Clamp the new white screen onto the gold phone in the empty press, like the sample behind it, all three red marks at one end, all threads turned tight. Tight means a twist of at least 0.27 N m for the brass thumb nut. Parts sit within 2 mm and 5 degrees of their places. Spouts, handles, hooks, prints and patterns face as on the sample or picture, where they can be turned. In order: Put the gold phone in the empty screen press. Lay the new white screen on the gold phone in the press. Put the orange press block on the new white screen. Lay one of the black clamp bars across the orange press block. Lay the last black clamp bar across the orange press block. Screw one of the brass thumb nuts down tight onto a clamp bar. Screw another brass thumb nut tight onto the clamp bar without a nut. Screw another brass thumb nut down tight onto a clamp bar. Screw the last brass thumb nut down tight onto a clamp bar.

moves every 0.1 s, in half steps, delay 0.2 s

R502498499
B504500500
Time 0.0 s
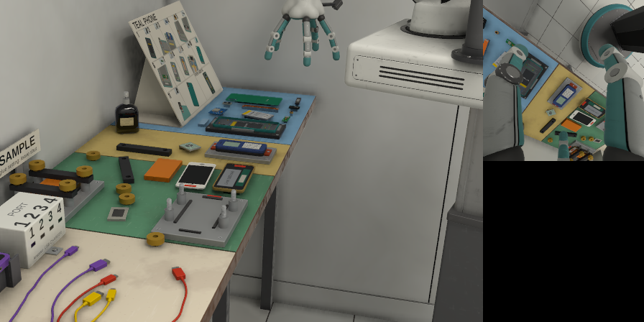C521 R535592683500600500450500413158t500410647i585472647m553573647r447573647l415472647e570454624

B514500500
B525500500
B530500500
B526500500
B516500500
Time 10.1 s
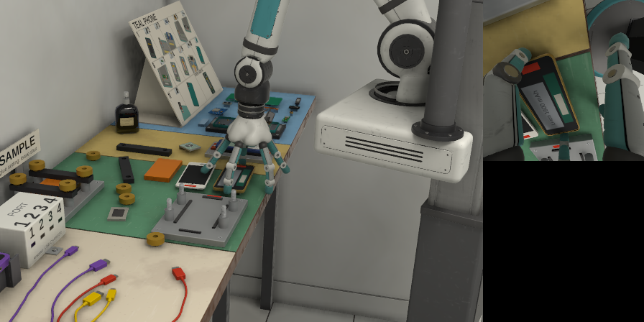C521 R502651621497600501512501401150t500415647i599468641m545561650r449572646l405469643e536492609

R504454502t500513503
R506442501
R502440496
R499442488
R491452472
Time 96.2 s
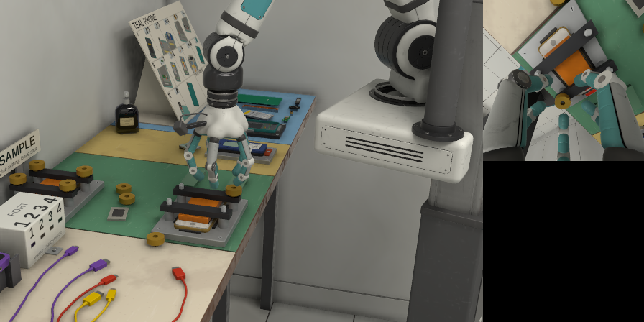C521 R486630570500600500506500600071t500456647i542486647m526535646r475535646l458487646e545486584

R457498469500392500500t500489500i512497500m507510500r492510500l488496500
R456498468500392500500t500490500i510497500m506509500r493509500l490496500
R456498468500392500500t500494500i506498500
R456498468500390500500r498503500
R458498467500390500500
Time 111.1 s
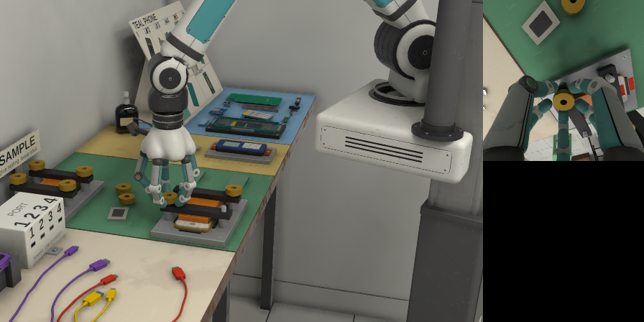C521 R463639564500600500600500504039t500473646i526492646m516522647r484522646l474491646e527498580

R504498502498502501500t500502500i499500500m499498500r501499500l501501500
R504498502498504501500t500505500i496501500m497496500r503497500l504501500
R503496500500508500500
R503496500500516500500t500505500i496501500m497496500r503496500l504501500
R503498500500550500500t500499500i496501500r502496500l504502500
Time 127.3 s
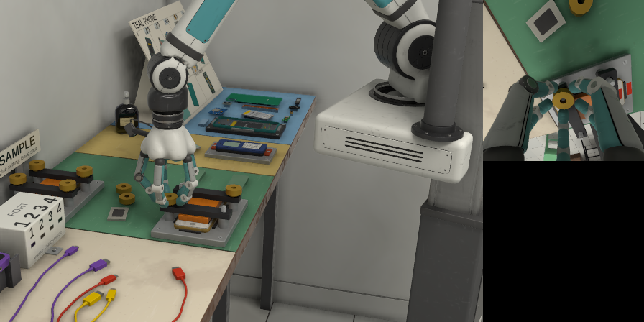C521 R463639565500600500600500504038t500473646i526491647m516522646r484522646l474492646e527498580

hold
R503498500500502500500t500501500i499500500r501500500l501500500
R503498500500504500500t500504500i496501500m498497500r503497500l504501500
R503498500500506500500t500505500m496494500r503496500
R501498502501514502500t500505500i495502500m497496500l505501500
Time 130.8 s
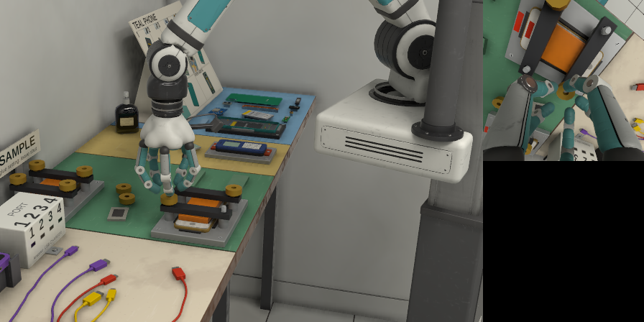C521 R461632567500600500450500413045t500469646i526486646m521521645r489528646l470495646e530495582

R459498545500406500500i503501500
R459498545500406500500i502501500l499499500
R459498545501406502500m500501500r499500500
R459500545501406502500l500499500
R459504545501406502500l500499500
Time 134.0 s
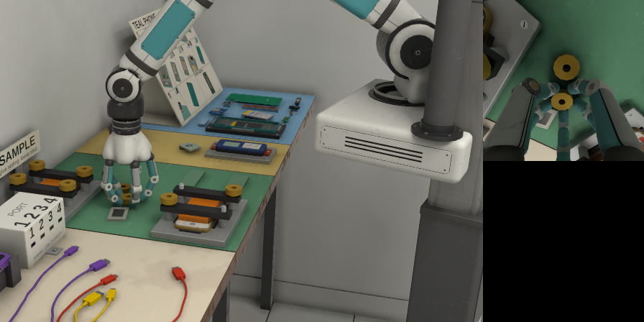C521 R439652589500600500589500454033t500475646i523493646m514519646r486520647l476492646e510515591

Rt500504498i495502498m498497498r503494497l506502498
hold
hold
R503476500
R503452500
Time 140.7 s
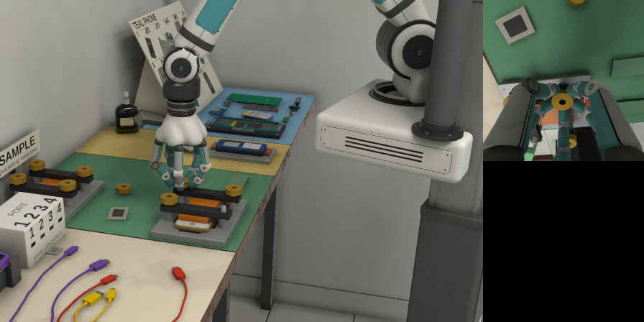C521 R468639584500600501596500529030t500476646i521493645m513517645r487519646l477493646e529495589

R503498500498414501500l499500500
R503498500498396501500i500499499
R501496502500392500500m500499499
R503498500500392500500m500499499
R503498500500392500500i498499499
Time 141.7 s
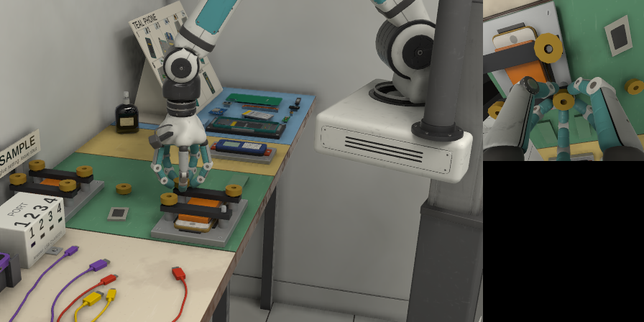C521 R468640584500600500464500593033t500475646i523492645m514519645r486520646l476493646e529495589

R503498500500394500500m499498500
R503498500500392500500
R503496500500392500500
R503498500500392500500
R503498500500392500500
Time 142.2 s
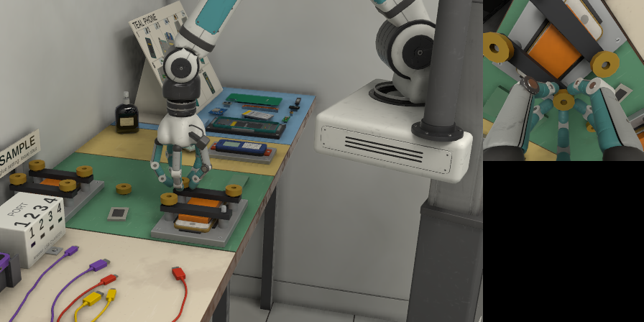C521 R468639584500600500402500521034t500475646i523492645m513520645r485520646l476493646e529495589

R501498502500392500500m500498499
R503498500500392500500
R504498502500392500500
R504498502501392502500
R501496502501392502500
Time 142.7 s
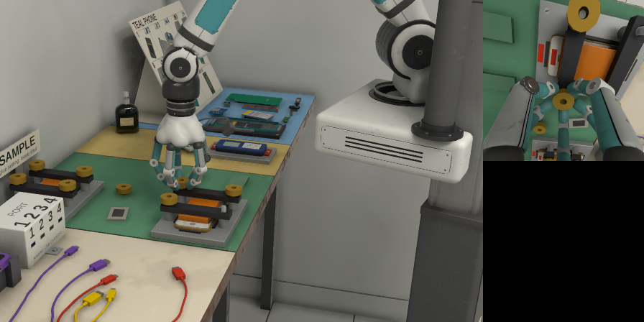C521 R468639584500600500429500430033t500475646i522492645m514519645r485520646l476492646e529495589

R503498500500392500500
R503498500500392500500
R503498500500394500500m499498499
R503498500500394500500m499500500
R501498502500392500500
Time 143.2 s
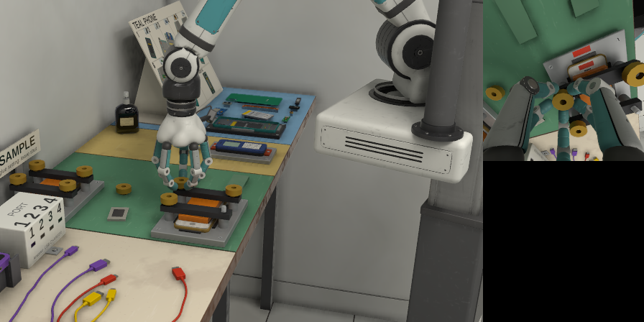C521 R468639584500600500520500402033t500475646i522492645m514518645r485520646l476492646e529495589

R501498502500392500500
R503496500500392500500l501500500
R503496500500392500500
R503498500498420501500
R503498500498462501500m501499500
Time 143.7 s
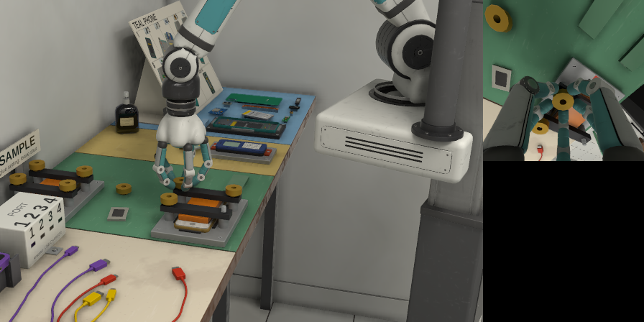C521 R468639584500600500593500464033t500475646i522492645m513519645r485520646l476492646e529495589

R501498502
hold
Rt500499500i503499501m502502501l499500500
R503498500500502500500t500503500i500501501r502498500l502501500
R503498500500504500500i498501501r502497500l504501500
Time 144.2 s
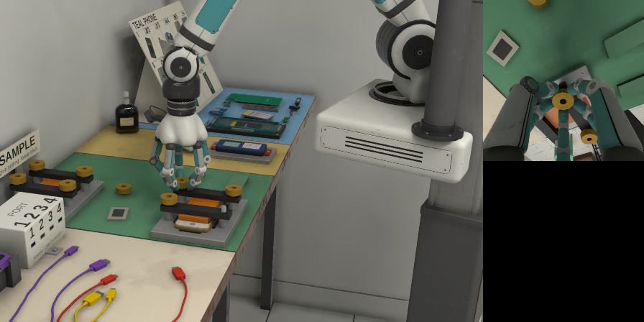C521 R468639584500600500599500490033t500475646i522492645m514519645r485520646l476492646e529495589

R503498500501506502500t500504501i497501501l504501501
R503498500501508502500t500499500i496501500l499500500
R503498500500534500500t500502499i497501498m498497499r502496498l504501498
R503500500500574500500t500505497i493502496m495493497r505493496l508502496
R503498500500600500500t500506497i494503496r504493496l508502496
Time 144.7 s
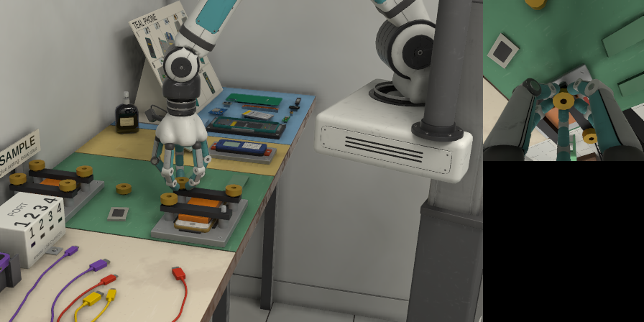C521 R468639584499600500598501483032t500476647i522493647m515521646r487519647l477493647e529495589

R503498500500606500500i494503496r504493496
R504498502500608500500t500507497i492504496m495494497r505492496l509503496
R504496502500608500500i491504495m494493496r505491495l510503495
R503496500500608500500t500507497
R503496500500608500500m495493496
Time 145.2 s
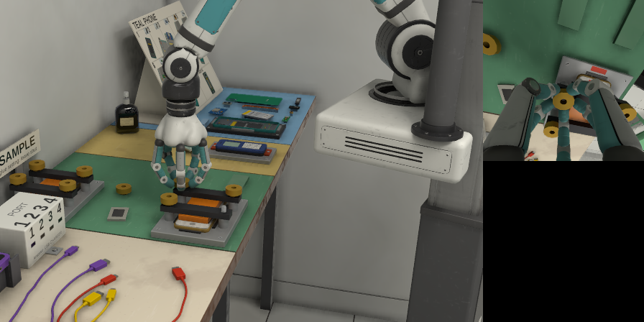C521 R468639584500600500546500411029t500477646i521493645m514519645r488518646l479493646e529495589

R503496500500608500500
R503496500500608500500
R504496502500608500500
R504496502500608500500
R503496500500608500500
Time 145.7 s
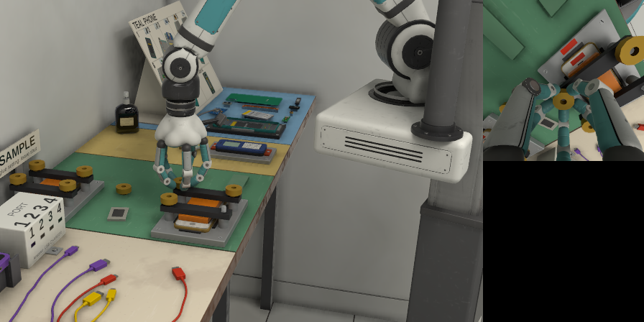C521 R468639584500600500451500413029t500478646i521493645m514519645r488518646l479493646e529495589

R503496500500608500500
R503496500500608500500
R503496500500608500500
R503496500501608502500
R503496500501608502500
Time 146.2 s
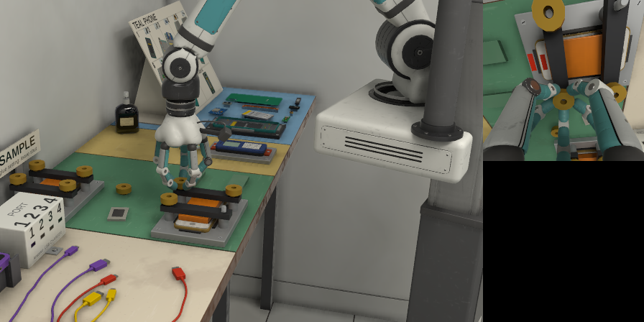C521 R468639584500600500400500494029t500478646i521493645m514519645r488518646l479493646e529495589

R503496500498608501500
R503496500498608501500
R503496500500608500500
R503496500500606500500
R503496500500608500500
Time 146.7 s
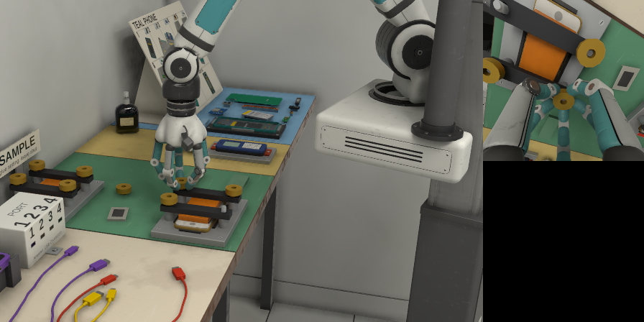C521 R468639584500600500441500580029t500478646i521493645m514519645r488518646l479493646e529495589

R503496500500608500500
R503496500500608500500
R503496500501608502500
R503496500501608502500
R503496500498608501500i492504496m495492496r505490495l509503496
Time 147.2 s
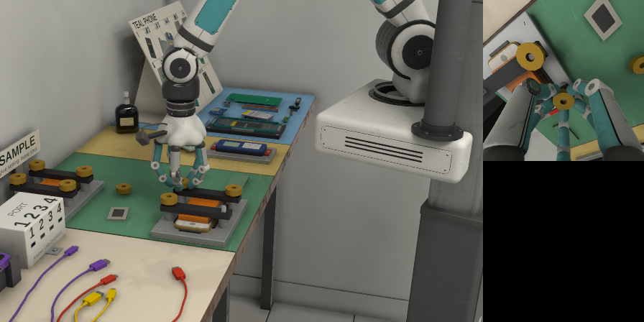C521 R468640584500600500535500594029t500478646i521493645m514519645r488518646l479493646e529495589

R503496500498608501500
R503494500500594500500
R503494500500554500500
R503496500500518500500
Rt500505497i494503497m497494497r503493496l506502497
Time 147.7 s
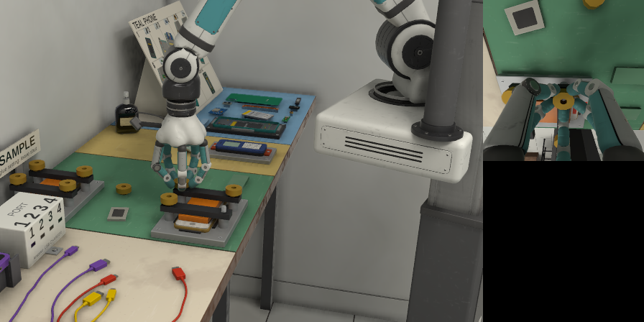C521 R468639584500600500595500530029t500478646i521493646m514518645r488517646l479493646e529495589

Rt500505498i495503498m497495498r502493497
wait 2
R503494500m497495497l505502497
hold
R503494500
Rt500507497i493503496m496494496r504492496l507503497
Rt500507496i492504496m495493496r504491495l508503496
hold
Rt500503498i496502498m498497498r502496498l504501498
R503494500500498500500t500500501i501500500m501500500r500501500l499500500
R503494500500494500500t500499500m501501500r499501500
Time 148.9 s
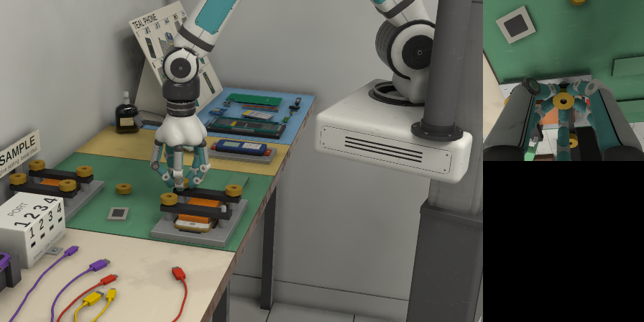C521 R468639584500600500596500527029t500477646i521493646m514519645r487517646l479493646e529495589

R503494500500490500500t500499500i501500500l499500500
R504496502500462500500t500499500i501499500m500501500r499501500l499500500
R504498502500424500500t500498500i502499500m501501500l498499500
R503498500500400500500
R503498500500392500500m501500500r499501500l499500500
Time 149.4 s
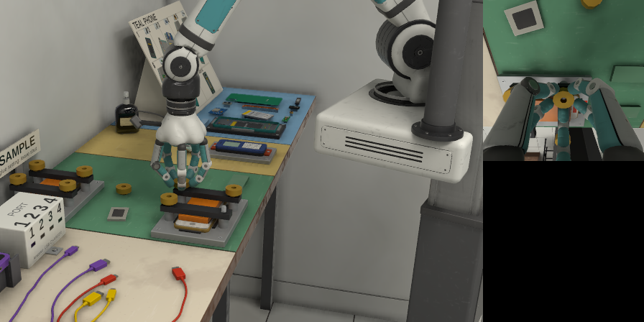C521 R468639584500600500584500555033t500475646i524492646m515520646r486519646l477492646e530495589

R503498500500392500500m499499500
R503500500498392501500t500499500m499500500r499502500
R503498500498392501500m500501500r499502500l499500500
R503498500500392500500i501500500m500502500
R501498502500392500500m501502500
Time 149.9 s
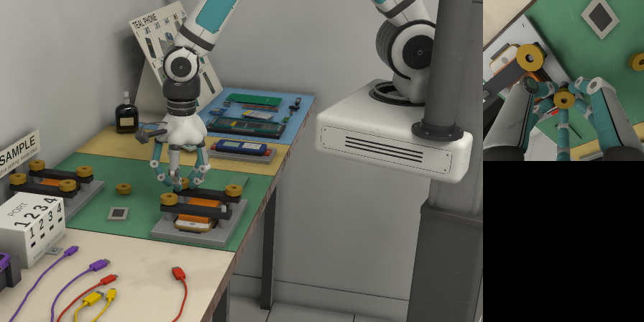C521 R468639584500600500500500600036t500473646i525492646m515520646r485521646l476492646e530495589

R501500502500392500500m500501500
R503498500500394500500m500501500
R503498500500394500500m500500501
R503498500500392500500
R503498500500392500500
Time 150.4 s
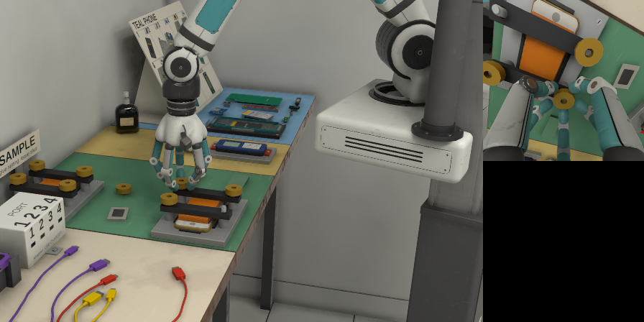C521 R468639584500600500416500554038t500473646i526492646m516522646r484522646l475492646e529495589

R503498500500392500500
R503498500500392500500
R503498500500392500500
R503498500500392500500l499500500
R501498502500392500500
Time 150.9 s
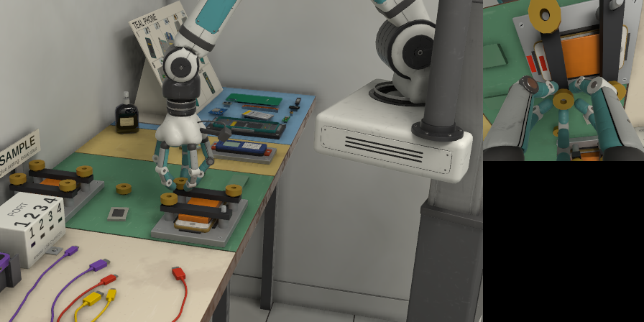C521 R468639584500600500409500459038t500473646i526492646m516522647r484522646l475492646e529495589

R501498502500392500500
R503498500500394500500
R503498500500394500500
R503498500500392500500
R503498500500392500500
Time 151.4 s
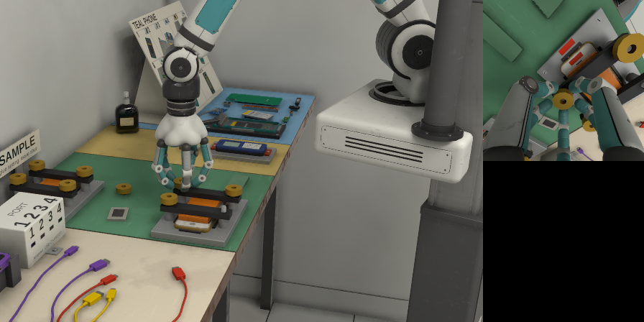C521 R468639584500600500484500401038t500473646i526492646m516522647r484522646l474492646e529495589

R503498500498392501500
R503498500498392501500
R501498502500392500500
R503498500501392502500
R503498500500392500500
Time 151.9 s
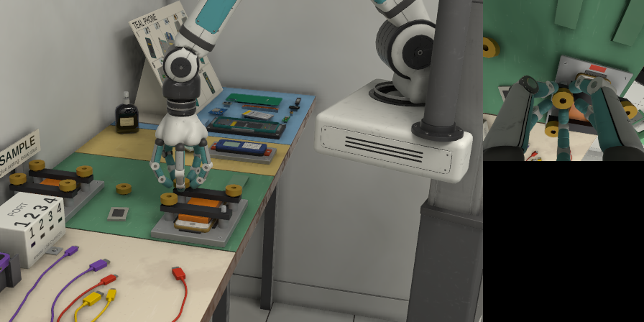C521 R468639584500600500575500433038t500473646i526492646m516522647r484522646l474492646e529495589

R503498500500410500500
R501498502500450500500
hold
hold
hold
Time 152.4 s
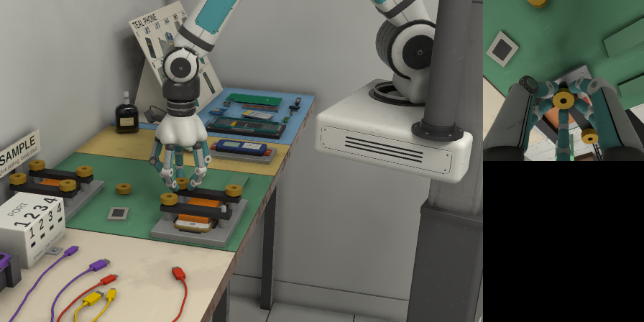C521 R468639584500600500599500489038t500473646i526492646m516522647r484522646l474492646e529495589

hold
hold
R503500500
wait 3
R503498500500502500500t500502500i498501500m498498500r501498500l501500500
R503498500500504500500t500504500i496501500m497496500r502497500l504501500
R503498500500506500500t500504500i496501500m497496500
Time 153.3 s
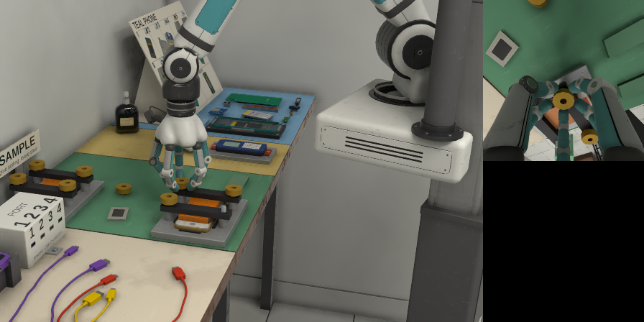C521 R468639584500600500599500489038t500473646i526492646m516522647r484522646l474492646e529495589

R503498500498514501500t500504500i496501500m497496500r502497500
R504498502498550501500t500499500i500499500r502497500l504501500
R504498502500586500500t500502499i497501498m498497498r501498499l501500499
R503498500500604500500t500505497i493503496m495494496r504495497l506502497
R501498502500608500500t500509496i488504494m493491494r506492494l511503494
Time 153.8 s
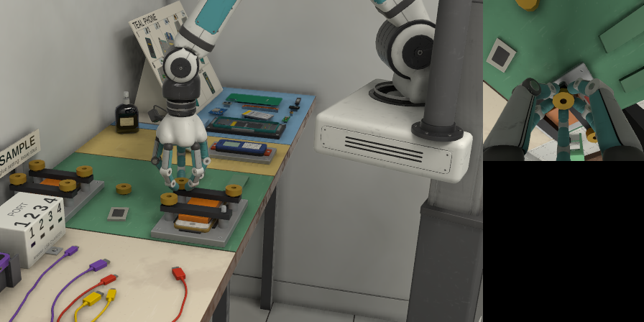C521 R468639584500600499593500463030t500476647i523492647m513518647r487519647l477493647e529495589

R501498502500608500500t500509496r506491495l512503495
R501496502500608500500l512502495
R503496500500608500500i490502496m493492495l511501495
R503496500500608500500
R503496500500608500500l512500495
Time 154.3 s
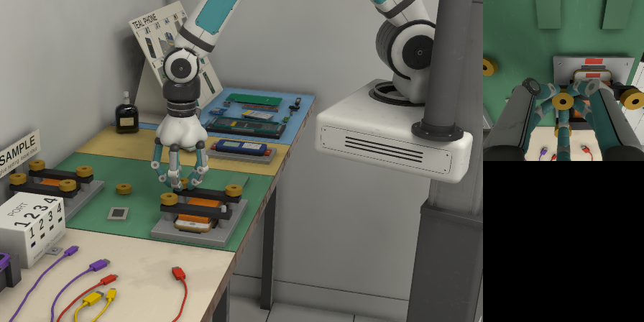C521 R468640584500600500520500402028t500478646i521493645m513517646r487518646l478494646e529495589

R504496502500608500500
R504496502500608500500
R504496502500608500500
R504496502500608500500
R504496502500608500500
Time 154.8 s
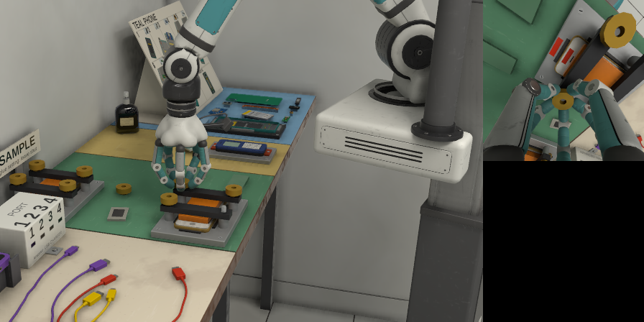C521 R468640583500600500429500430028t500478646i521493646m512517646r487518646l478494646e529495589

R504496502500608500500
R504496502500608500500
R506496501500608500500
R506496501500608500500i490501496m492492495
R506496501498608501500
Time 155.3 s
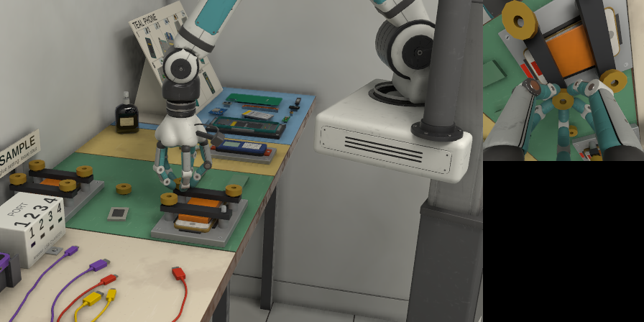C521 R467640584500600500402500522028t500478646i521493646m513517646r487518646l478494646e529495589

R506496501498608501500
R506496501499608498500
R506496501499608498500i489501495m491493494r505491495l512499494
R504496499500608500500
R504496499500608500500
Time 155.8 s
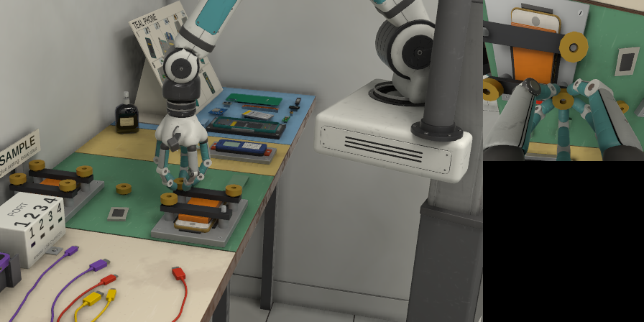C521 R468640584500600500465500594028t500478646i521493646m513517646r488518646l478494646e529495589

R504496499500608500500
R504496499500608500500
R504496499500606500500
R504496499500608500500
R504496499500608500500
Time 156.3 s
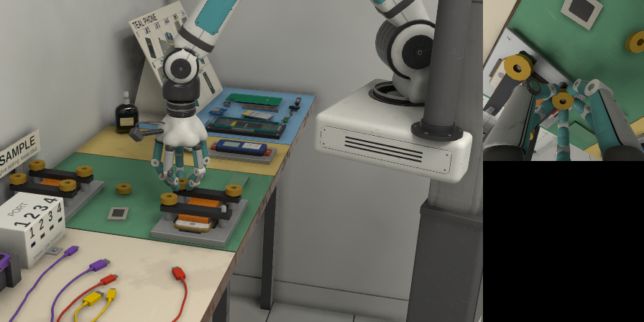C521 R468640584500600500559500580027t500477646i521493646m512517646r487517646l478493646e529495589

R503496498500580500500
R502494499500538500500
hold
Rm490495495l513498494
Ri490502496m492494496r503492496l512500495
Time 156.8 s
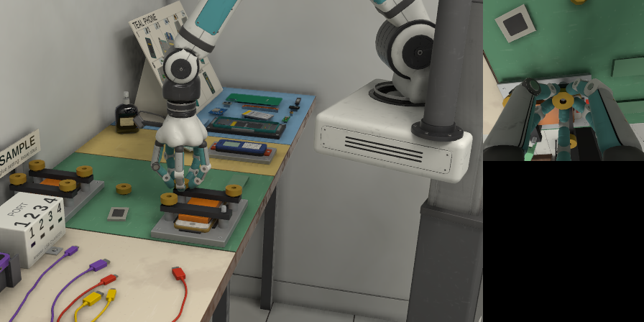C521 R468640584500600500596500527027t500477646i521492646m513516646r488518645l478494645e529495589

R503496500498498501500t500504498i495501498m495498498r501496498l506499498
R503496500498492501500t500499500i499500500m500500499r501500500l499500500
R503496500500488500500i501500500m500501500r500501500
R502496499500486500500t500499500m500501500r500501500
R502496499500464500500m500501500r499501500l499499500
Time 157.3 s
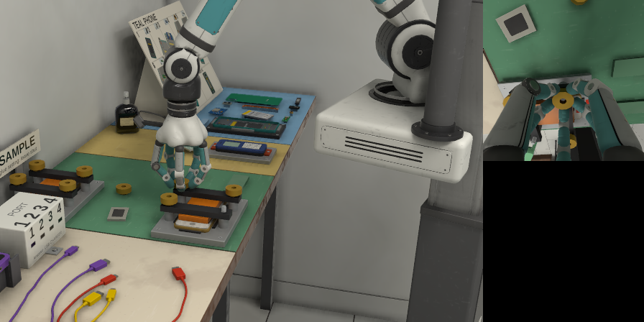C521 R468640584500600500595500531029t500476646i522492647m514517646r488518646l477494646e529495589

R503498500500430500500t500498500i501498500m501501500l498499500
R503498500500406500500i501498499m501501499r499501499l499499500
R503498500500400500500m501501499
R501498502500400500500
R501498502500400500500r500501500
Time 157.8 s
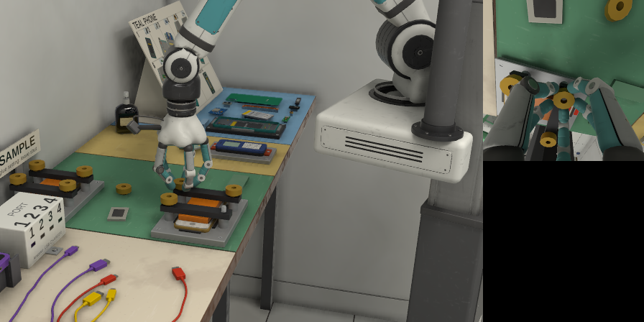C521 R468639584500600500564500577034t500474646i524491646m515520646r487520646l476493646e529495589

R504498502500424500500m501501500r499501501
R504498502500464500500i500501500
Rm501501501
Rt500499500i501501501m500501501r499501501l499499501
Rt500500501m500502501
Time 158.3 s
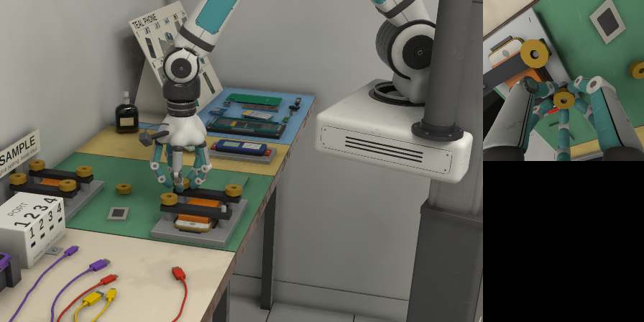C521 R468639584500600500507500600036t500474646i525490646m516521646r485521646l476493646e529495589

R503498500498502501500t500504500i498502500m498499500r501497500l502500500
R502498499498504501500t500505500i495502500m497496500r502496500l504501500
R503498500500506500500t500506500m497496500r503496500
R503498500500508500500t500500499i495502500m497496500r503496500l504501500
R503498500500526500500i500500499m499500500r500500499l504501501
R503498500500554500500t500499499i500500499m500500499r499500499l505501500
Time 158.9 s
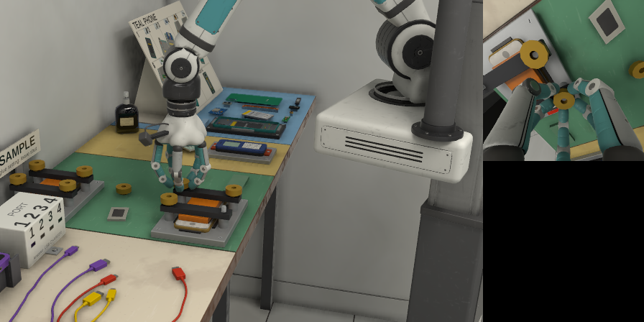C521 R468639584500600500510500599031t500477648i523492647m514519647r486519647l478493646e529495589

R503500500500574500500t500509497i490504495m494492495r506491495l508502496
R501498502500580500500t500515495i482507491m489485491r511484491l516504490
R501498502500578500500t500518491i476510486m485481486r514480487l522505485
R501498502500578500500t500516492i477512487m483483487r512481488l523502487
R501498502501560502500r510481488l522499487
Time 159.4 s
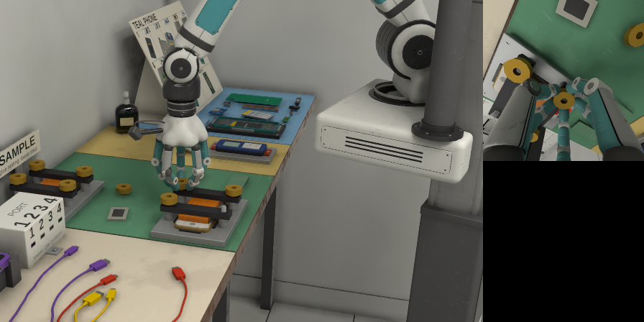C521 R468640584500600500561500579027t500479646i521489646m516516646r489518646l479498646e529495589

Ri478513487m481485487l522498488
R502498503500508500500l522497488
hold
Rt500516491i479514486m480486487r509480488l522496488
R502498503500522500500
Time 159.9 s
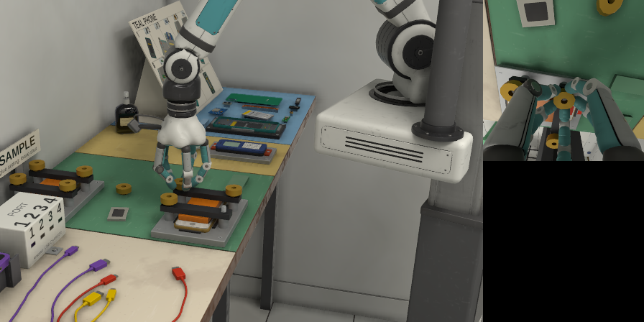C521 R468640583500600500584500554027t500479646i521489647m516516646r490518645l480498646e529495589

R502498503500554500500i479515486m479486487l522495488
R502498503500554500500
R502498503500528500500m479487487r509480488l523494488
R502498503500510500500
Ri479515486r508480488l523493488
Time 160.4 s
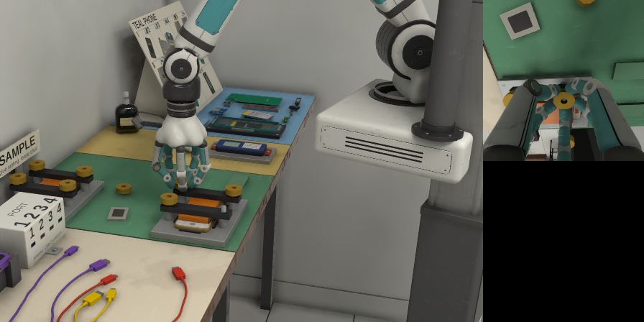C521 R468640583500600500596500529026t500479646i521490646m516516646r489517645l479498646e529495589

Rt500516492i479513487m480486488r509482489l522494489
R502498503500498500500t500508497i490507495m491493496r504490496l510499496
R502498503500494500500t500499500i499500500m499500500r501500500l500501500
R502498503500490500500i501500500m500501500r500501500l499500500
R504498502500490500500m500501499
